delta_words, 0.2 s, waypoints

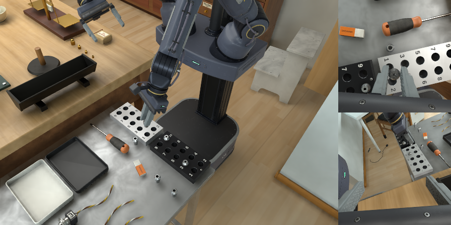R -216 524 916, 59 56 -58, -78 22 -58, 110. L -64 694 618, -29 94 -17, -50 0 86, 20. Camera 787, 2 73 69, 100 -3 0

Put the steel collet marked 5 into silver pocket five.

R right 0 tipaway 0 L left 40 away 30 cw 1 close 6
